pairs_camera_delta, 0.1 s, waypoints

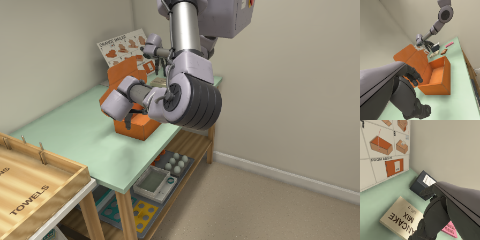R -113 -304 1587, 2 86 51, 37 -48 80, 96, tips 15 -15 121, 26 107 124, 5 110 124, -16 109 120, -40 105 101. L -192 -3 967, -5 61 79, 15 79 -60, 56, tips 15 -11 124, 24 -82 125, 5 -82 125, -14 -82 122, -35 -82 109. Base. Camera 1430, -1 -84 -53

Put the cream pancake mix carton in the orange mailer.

R: position x=-2 y=-1 z=+4 rotation rx=+1.8 ry=+1.5 rz=+1.3 thumb thumb_x=+0 thumb_y=+0 thumb_z=+0 index index_x=+0 index_y=+1 index_z=-1 ring ring_x=+0 ring_y=+0 ring_z=+0 little little_x=+0 little_y=+0 little_z=+0 | L: position x=+0 y=+0 z=+0 rotation rx=+0.0 ry=+0.1 rz=+0.0 grip=-1 thumb thumb_x=+0 thumb_y=+0 thumb_z=+0 index index_x=+0 index_y=+1 index_z=+0 ring ring_x=+0 ring_y=+0 ring_z=+0 little little_x=+0 little_y=+1 little_z=+0 | base forward=+0 left=+0 turn_left=+0.0
